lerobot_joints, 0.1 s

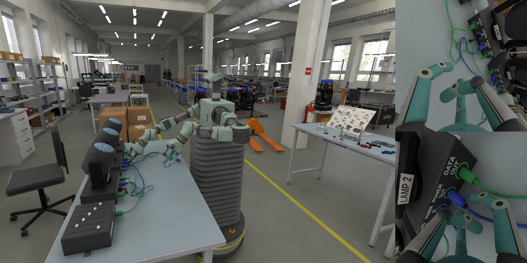R joints 66 4 -76 73 54 -91 -84, 676 29 890, 64 0 -76, -76 0 -64, 41, tips 0 28 102, 25 14 147, -24 14 147. L joints 97 83 -99 133 76 -75 -100, 473 383 1019, 65 0 -76, 76 0 65, 36, tips 0 -28 102, 22 -12 147, -21 -13 147. Torso joints 387. Base. Camera 584 1410 1505, -27 -92 -29, -96 28 1
{"right_j1.pos": 66.1, "right_j2.pos": 4.2, "right_j3.pos": -76.3, "right_j4.pos": 72.9, "right_j5.pos": 54.0, "right_j6.pos": -91.5, "right_j7.pos": -84.4, "right_grip.pos": 29, "right_thumb_x.pos": 0.0, "right_thumb_y.pos": 28.4, "right_thumb_z.pos": 102.4, "right_index_x.pos": 24.7, "right_index_y.pos": 14.4, "right_index_z.pos": 146.9, "right_middle_x.pos": -24.2, "right_middle_y.pos": 13.9, "right_middle_z.pos": 146.8, "left_j1.pos": 96.5, "left_j2.pos": 82.7, "left_j3.pos": -99.3, "left_j4.pos": 133.1, "left_j5.pos": 75.5, "left_j6.pos": -74.9, "left_j7.pos": -99.7, "left_grip.pos": 25, "left_thumb_x.pos": 0.0, "left_thumb_y.pos": -28.1, "left_thumb_z.pos": 102.2, "left_index_x.pos": 21.6, "left_index_y.pos": -12.3, "left_index_z.pos": 147.0, "left_middle_x.pos": -21.3, "left_middle_y.pos": -12.5, "left_middle_z.pos": 146.7, "t1.pos": 387.2, "forward.pos": 0.0, "left.pos": 0.0, "turn_left.pos": 0.0}

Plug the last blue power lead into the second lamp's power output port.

{"right_j1.pos": 65.7, "right_j2.pos": 4.3, "right_j3.pos": -76.5, "right_j4.pos": 73.6, "right_j5.pos": 53.7, "right_j6.pos": -91.8, "right_j7.pos": -83.8, "right_grip.pos": 29, "right_thumb_x.pos": 0.0, "right_thumb_y.pos": 28.4, "right_thumb_z.pos": 101.5, "right_index_x.pos": 25.1, "right_index_y.pos": 14.1, "right_index_z.pos": 146.8, "right_middle_x.pos": -24.6, "right_middle_y.pos": 14.3, "right_middle_z.pos": 146.8, "left_j1.pos": 96.5, "left_j2.pos": 82.7, "left_j3.pos": -99.3, "left_j4.pos": 133.1, "left_j5.pos": 75.5, "left_j6.pos": -74.9, "left_j7.pos": -99.7, "left_grip.pos": 25, "left_thumb_x.pos": 0.0, "left_thumb_y.pos": -28.8, "left_thumb_z.pos": 101.8, "left_index_x.pos": 21.4, "left_index_y.pos": -12.6, "left_index_z.pos": 147.0, "left_middle_x.pos": -21.5, "left_middle_y.pos": -13.3, "left_middle_z.pos": 146.9, "t1.pos": 387.2, "forward.pos": 0.0, "left.pos": 0.0, "turn_left.pos": 0.0}
